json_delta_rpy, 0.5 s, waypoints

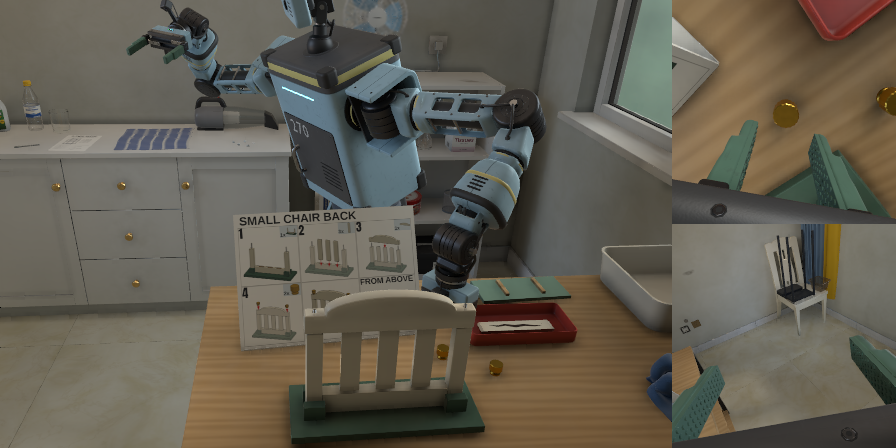R 451 -261 539, 81 51 -29, 55 -83 9, 110. L 142 628 77, 0 0 -100, -19 98 0, 46. Base. Camera 912 1336 812, -51 -75 -43, -83 55 3

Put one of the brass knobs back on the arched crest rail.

{"right": {"position": {"x": -0.2, "y": -0.2, "z": 0.3}}, "left": {"position": {"x": -2.8, "y": 0.3, "z": -54.3}, "rotation": {"roll": 0.1, "pitch": 0.4, "yaw": -1.2}}, "base": {"forward": -0.2, "left": 0.0, "turn_left": 0.0}}
